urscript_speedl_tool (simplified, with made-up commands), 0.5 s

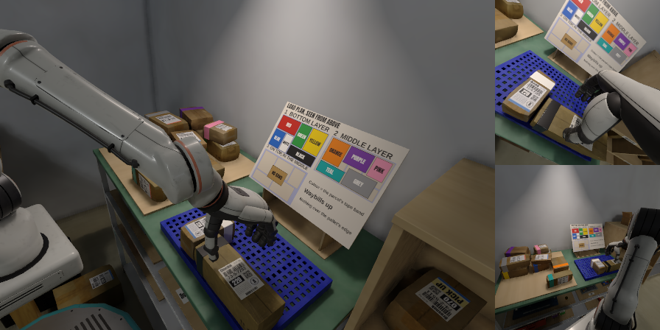R 5 477 450, 0 100 0, 76 0 65, 89, tips 21 11 177, 30 121 178, 6 122 178, -18 122 173, -39 126 155. Base. Camera 625, 4 51 86, 100 -8 0

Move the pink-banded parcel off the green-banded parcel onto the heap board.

speedl(in_tool([0.194, 0.123, -0.015, 0.01, 0.00, -0.08]), a=5)
rq_move(41)
set_thumb([0.000, -0.022, 0.000])
set_index([0.000, 0.022, 0.000])
set_middle([0.000, 0.022, 0.000])
set_ring([0.000, 0.022, 0.000])
set_little([-0.001, 0.020, -0.006])
set_base([0.000, 0.000, 0.000])
